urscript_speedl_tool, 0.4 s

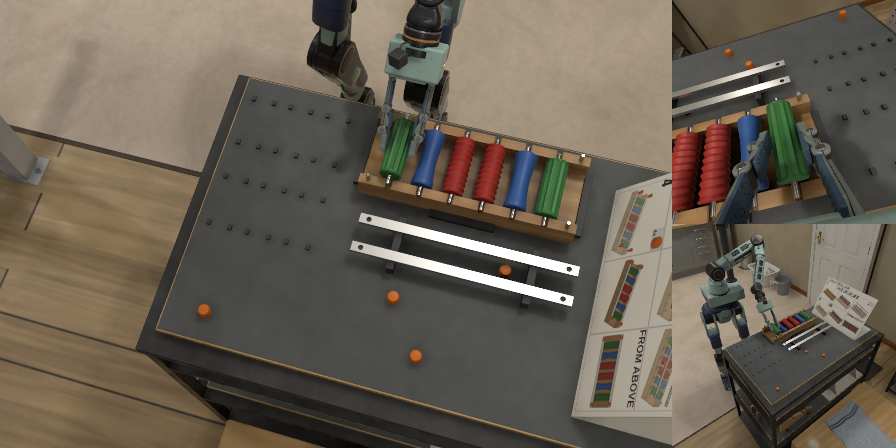R 33 1389 703, -20 72 -66, -96 0 29, 39. Camera 1485, -5 93 37, 100 6 0

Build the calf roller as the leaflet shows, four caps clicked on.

speedl(in_tool([-0.017, 0.000, 0.017, 0.00, 0.00, 0.00]), a=5)
rq_move(221)
